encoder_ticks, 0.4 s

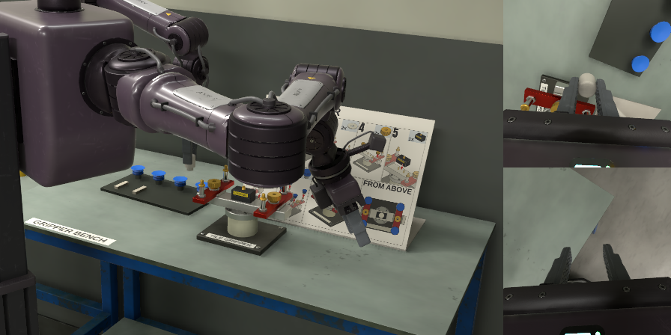R joints 100 96 -99 133 -80 -23 -26, 393 -404 183, 37 -20 -91, -49 -87 0, 43. L joints 110 38 -116 114 -72 9 110, 427 148 153, 0 1 -100, 81 59 0, 23. Torso joints 765. Base. Camera -486 -1145 714, 61 71 -35, 77 -64 3
3182,3135,924,3557,1135,1786,1752,43,3304,2479,728,3347,1232,2151,3304,23,765,0,0,2048

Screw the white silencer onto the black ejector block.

3181,3135,922,3557,1137,1784,1752,43,3323,2279,772,3234,1236,2234,3606,0,766,0,0,2048
